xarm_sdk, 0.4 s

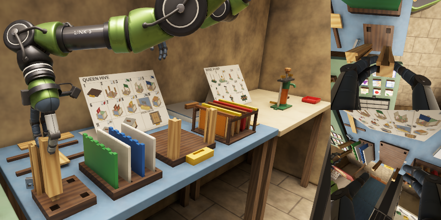R 658 -236 369, -27 50 -82, -14 -87 -48, 75, tips 0 -46 146, 12 46 147, -12 46 147. L 580 460 200, 3 -1 -100, -92 39 -3, 27, tips 0 21 145, 12 -23 146, -12 -23 146. Base. Camera 114 828 455, 40 -87 -29, -90 -43 3
right.set_servo_cartesian([657.7, -235.7, 369.3, -149.6, 17.6, 1.0])
right.set_gripper_position(505)
right.move_thumb(0.0, -46.5, 145.9)
right.move_index(11.5, 45.5, 146.9)
right.move_middle(-11.5, 45.5, 146.9)
left.set_servo_cartesian([580.5, 459.7, 200.4, -178.1, 0.4, -113.0])
left.set_gripper_position(180)
left.move_thumb(0.0, 20.8, 144.7)
left.move_index(11.5, -23.0, 146.3)
left.move_middle(-11.5, -22.9, 146.4)
base.move(0.0, 0.0, 0.0)

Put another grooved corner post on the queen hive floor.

right.set_servo_cartesian([657.5, -235.9, 369.3, -149.6, 17.6, 1.1])
right.set_gripper_position(507)
right.move_thumb(0.0, -46.7, 145.9)
right.move_index(11.5, 46.2, 146.9)
right.move_middle(-11.5, 46.2, 146.9)
left.set_servo_cartesian([580.7, 423.2, 232.5, -176.3, 3.9, -129.1])
left.set_gripper_position(81)
left.move_thumb(0.0, 6.6, 139.7)
left.move_index(11.5, -11.1, 143.0)
left.move_middle(-11.5, -10.9, 143.0)
